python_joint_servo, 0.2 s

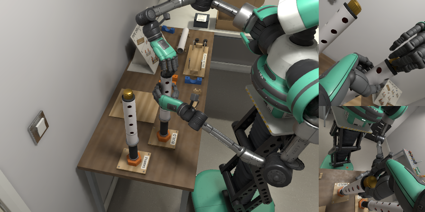R joints 107 45 -101 86 138 -91 -89, 422 -151 450, 2 -1 -100, -64 77 -2, 28, tips 14 25 124, 21 68 125, 4 67 126, -12 61 122, -27 63 110. L joints 11 12 -39 105 59 -20 50, 428 -147 369, -5 -100 2, -100 5 0, 42, tips 15 -14 125, 21 -71 125, 4 -72 126, -12 -72 121, -28 -69 109. Torso joints 445. Base. Camera 588 718 1114, -11 -70 -70, -99 14 1
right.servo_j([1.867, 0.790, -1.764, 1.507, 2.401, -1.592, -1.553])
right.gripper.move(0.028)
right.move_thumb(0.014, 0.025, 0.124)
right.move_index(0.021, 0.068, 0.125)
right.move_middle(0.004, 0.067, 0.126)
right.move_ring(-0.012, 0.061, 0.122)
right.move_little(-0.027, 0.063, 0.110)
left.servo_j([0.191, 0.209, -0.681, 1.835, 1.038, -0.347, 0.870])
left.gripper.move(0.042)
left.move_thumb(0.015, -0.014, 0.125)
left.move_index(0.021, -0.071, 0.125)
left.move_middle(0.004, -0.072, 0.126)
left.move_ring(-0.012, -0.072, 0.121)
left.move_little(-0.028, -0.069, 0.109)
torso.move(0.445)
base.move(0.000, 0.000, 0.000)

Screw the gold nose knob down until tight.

right.servo_j([1.951, 0.977, -1.830, 1.737, 2.324, -1.251, -1.070])
right.gripper.move(0.013)
right.move_thumb(0.017, 0.046, 0.118)
right.move_index(0.020, 0.056, 0.122)
right.move_middle(0.005, 0.059, 0.123)
right.move_ring(-0.012, 0.062, 0.121)
left.servo_j([0.190, 0.209, -0.678, 1.836, 1.038, -0.350, 0.874])
left.gripper.move(0.027)
left.move_thumb(0.017, -0.048, 0.116)
left.move_index(0.020, -0.054, 0.121)
left.move_middle(0.004, -0.064, 0.123)
left.move_ring(-0.012, -0.068, 0.120)
left.move_little(-0.027, -0.066, 0.108)
